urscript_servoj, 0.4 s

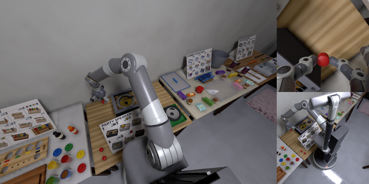R joints -1 54 38 87 -55 62 -15, 619 273 178, 0 1 -100, 66 75 1, 24, tips 0 -24 176, 30 94 176, 0 23 177, -30 95 176. Torso joints 817. Base. Camera 13 132 942, 61 -21 -77, -32 -95 0
servoj([-0.0092, 0.9400, 0.6646, 1.5141, -0.9566, 1.0762, -0.2580])
rq_move(215)
set_thumb([0.000, -0.024, 0.176])
set_index([0.030, 0.094, 0.176])
set_middle([0.000, 0.023, 0.177])
set_ring([-0.030, 0.095, 0.176])
set_torso([0.817])
set_base([0.000, 0.000, 0.0000])

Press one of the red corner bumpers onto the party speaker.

servoj([0.0986, 0.9412, 0.6794, 1.3867, -0.9651, 1.2117, -0.6677])
rq_move(239)
set_thumb([0.000, -0.015, 0.172])
set_index([0.030, 0.095, 0.176])
set_middle([0.000, 0.010, 0.173])
set_base([0.000, 0.000, -0.0001])
